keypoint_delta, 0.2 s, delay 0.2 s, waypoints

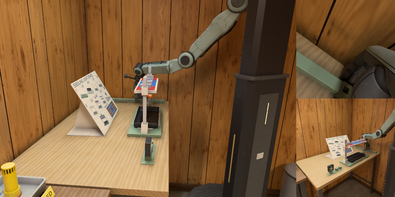R -77 462 1649, -4 99 -11, 6 11 99, 59, tips 20 17 149, 27 96 150, 5 95 150, -16 97 145. Base. Camera 489, 0 27 96, 100 -1 0

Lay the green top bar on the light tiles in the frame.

R501501501499500511498498485t500507500i500493500m500493500r500491500 B500500500
